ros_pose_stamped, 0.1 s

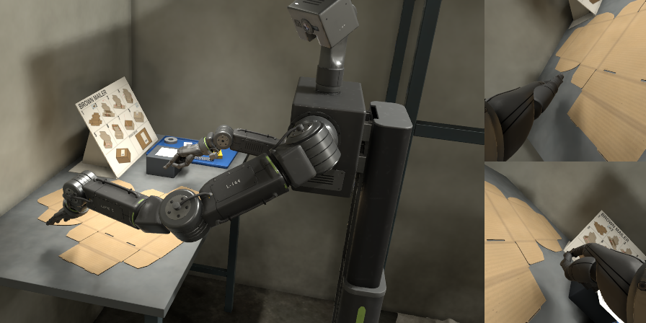R 516 -359 929, 31 2 -95, 95 6 31, 0, tips 28 65 79, 24 89 104, 4 34 54, -8 31 50, -19 32 45. L 659 145 936, -6 3 -100, -78 62 7, 23, tips 46 -87 62, 22 -118 84, 3 -128 86, -14 -122 82, -33 -104 71. Base. Camera 82 1271 1699, 12 -91 -39, -98 -16 7
right_pose: {position: {x: 0.5161, y: -0.3592, z: 0.9290}, orientation: {x: 0.675, y: 0.721, z: 0.115, w: 0.107}}
right_gripper: {position: 0.0000}
right_thumb: {thumb_x: 0.0276, thumb_y: 0.0652, thumb_z: 0.0791}
right_index: {index_x: 0.0236, index_y: 0.0892, index_z: 0.1042}
right_middle: {middle_x: 0.0045, middle_y: 0.0335, middle_z: 0.0537}
right_ring: {ring_x: -0.0085, ring_y: 0.0314, ring_z: 0.0497}
right_little: {little_x: -0.0186, little_y: 0.0317, little_z: 0.0454}
left_pose: {position: {x: 0.6594, y: 0.1454, z: 0.9358}, orientation: {x: 0.437, y: -0.899, z: -0.027, w: 0.022}}
left_gripper: {position: 0.0233}
left_thumb: {thumb_x: 0.0461, thumb_y: -0.0874, thumb_z: 0.0622}
left_index: {index_x: 0.0221, index_y: -0.1184, index_z: 0.0842}
left_middle: {middle_x: 0.0032, middle_y: -0.1282, middle_z: 0.0860}
left_ring: {ring_x: -0.0145, ring_y: -0.1218, ring_z: 0.0820}
left_little: {little_x: -0.0334, little_y: -0.1040, little_z: 0.0710}
base: {forward: 0.0000, left: 0.0000, turn_left: 0.000}

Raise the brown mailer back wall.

right_pose: {position: {x: 0.5071, y: -0.3601, z: 0.8794}, orientation: {x: 0.675, y: 0.721, z: 0.115, w: 0.107}}
right_thumb: {thumb_x: 0.0280, thumb_y: 0.0659, thumb_z: 0.0793}
right_index: {index_x: 0.0241, index_y: 0.0928, index_z: 0.1023}
right_middle: {middle_x: 0.0045, middle_y: 0.0335, middle_z: 0.0536}
right_ring: {ring_x: -0.0085, ring_y: 0.0315, ring_z: 0.0496}
right_little: {little_x: -0.0184, little_y: 0.0317, little_z: 0.0454}
left_pose: {position: {x: 0.6526, y: 0.1438, z: 0.8859}, orientation: {x: 0.435, y: -0.900, z: -0.025, w: 0.023}}
left_gripper: {position: 0.0231}
left_index: {index_x: 0.0229, index_y: -0.1200, index_z: 0.0817}
left_middle: {middle_x: 0.0032, middle_y: -0.1283, middle_z: 0.0858}
left_ring: {ring_x: -0.0144, ring_y: -0.1218, ring_z: 0.0821}
left_little: {little_x: -0.0335, little_y: -0.1047, little_z: 0.0705}
